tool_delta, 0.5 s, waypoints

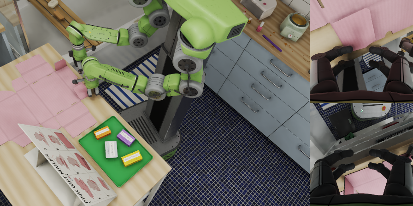R -206 1307 993, 7 98 -16, 43 -18 -89, 32, tips 18 -24 130, 18 25 131, -18 24 131, -18 -24 131. L -144 1302 872, -8 97 21, -34 -23 91, 34, tips 18 23 131, 18 -26 132, -18 -24 131, -18 26 131. Base. Camera 2157, 13 84 52, 99 -15 0

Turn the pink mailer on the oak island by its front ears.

R465443481520504468499t500501500i500499500m500500499r500500500 L502477486509503485499t500500500i500502498m500500500r500498500 B500500500
